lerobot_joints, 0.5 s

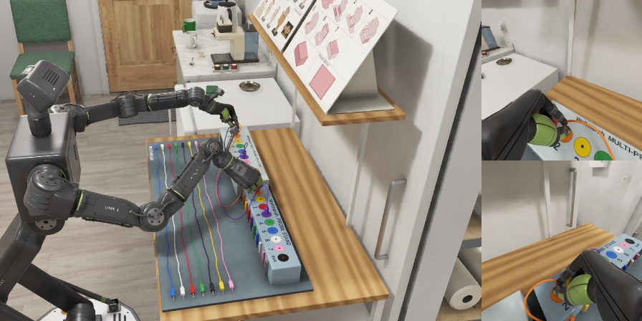R joints 65 3 -41 69 4 -86 97, 707 -64 123, 45 35 -82, 62 -79 0, 0, tips 15 39 125, 16 55 126, 6 43 72, -10 40 64, -21 39 58. L joints 72 44 -58 71 42 -64 88, 710 347 121, 45 -36 -82, -62 -78 0, 0, tips 15 -39 125, 16 -55 126, 6 -44 72, -10 -40 64, -21 -39 57. Torso joints 416. Base. Camera 342 -1471 1148, 18 82 -54, 98 -20 2
{"right_j1.pos": 64.5, "right_j2.pos": 3.3, "right_j3.pos": -40.5, "right_j4.pos": 68.8, "right_j5.pos": 4.3, "right_j6.pos": -86.0, "right_j7.pos": 96.8, "right_grip.pos": 0, "right_thumb_x.pos": 15.1, "right_thumb_y.pos": 39.3, "right_thumb_z.pos": 125.2, "right_index_x.pos": 16.4, "right_index_y.pos": 54.8, "right_index_z.pos": 126.2, "right_middle_x.pos": 6.1, "right_middle_y.pos": 43.1, "right_middle_z.pos": 71.5, "right_ring_x.pos": -9.8, "right_ring_y.pos": 40.2, "right_ring_z.pos": 63.8, "right_little_x.pos": -21.0, "right_little_y.pos": 39.1, "right_little_z.pos": 57.5, "left_j1.pos": 72.3, "left_j2.pos": 44.1, "left_j3.pos": -58.0, "left_j4.pos": 71.2, "left_j5.pos": 42.1, "left_j6.pos": -63.6, "left_j7.pos": 88.4, "left_grip.pos": 0, "left_thumb_x.pos": 15.0, "left_thumb_y.pos": -38.8, "left_thumb_z.pos": 124.9, "left_index_x.pos": 16.1, "left_index_y.pos": -54.7, "left_index_z.pos": 126.2, "left_middle_x.pos": 5.9, "left_middle_y.pos": -43.6, "left_middle_z.pos": 71.5, "left_ring_x.pos": -10.2, "left_ring_y.pos": -40.0, "left_ring_z.pos": 63.7, "left_little_x.pos": -21.4, "left_little_y.pos": -38.9, "left_little_z.pos": 57.4, "t1.pos": 416.1, "forward.pos": 0.0, "left.pos": 0.0, "turn_left.pos": 0.0}

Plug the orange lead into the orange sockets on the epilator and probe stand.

{"right_j1.pos": 63.8, "right_j2.pos": 3.1, "right_j3.pos": -40.6, "right_j4.pos": 67.9, "right_j5.pos": 3.8, "right_j6.pos": -85.0, "right_j7.pos": 97.0, "right_grip.pos": 0, "right_thumb_x.pos": 15.2, "right_thumb_y.pos": 46.7, "right_thumb_z.pos": 123.1, "right_index_x.pos": 17.4, "right_index_y.pos": 47.8, "right_index_z.pos": 124.2, "right_middle_x.pos": 6.1, "right_middle_y.pos": 43.1, "right_middle_z.pos": 68.6, "right_ring_x.pos": -9.8, "right_ring_y.pos": 40.7, "right_ring_z.pos": 61.0, "right_little_x.pos": -21.2, "right_little_y.pos": 39.7, "right_little_z.pos": 54.6, "left_j1.pos": 71.5, "left_j2.pos": 43.7, "left_j3.pos": -57.9, "left_j4.pos": 70.4, "left_j5.pos": 41.6, "left_j6.pos": -62.7, "left_j7.pos": 88.4, "left_grip.pos": 0, "left_thumb_x.pos": 15.0, "left_thumb_y.pos": -46.8, "left_thumb_z.pos": 122.4, "left_index_x.pos": 17.1, "left_index_y.pos": -46.7, "left_index_z.pos": 123.6, "left_middle_x.pos": 5.9, "left_middle_y.pos": -43.7, "left_middle_z.pos": 68.1, "left_ring_x.pos": -10.2, "left_ring_y.pos": -40.5, "left_ring_z.pos": 60.8, "left_little_x.pos": -20.8, "left_little_y.pos": -40.0, "left_little_z.pos": 55.2, "t1.pos": 415.8, "forward.pos": 0.0, "left.pos": 0.1, "turn_left.pos": 0.0}
